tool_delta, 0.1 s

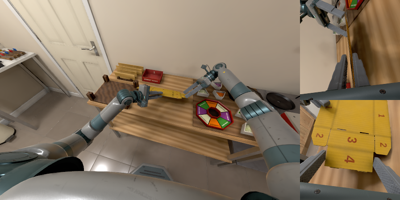R 266 548 504, -73 64 -23, 22 54 81, 118. L 69 506 462, 77 43 47, -14 84 -53, 14. Base. Camera 625, 0 78 63, 100 0 0

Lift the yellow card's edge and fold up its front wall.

R500499500500500500497 L500500503500500500500 B500500500
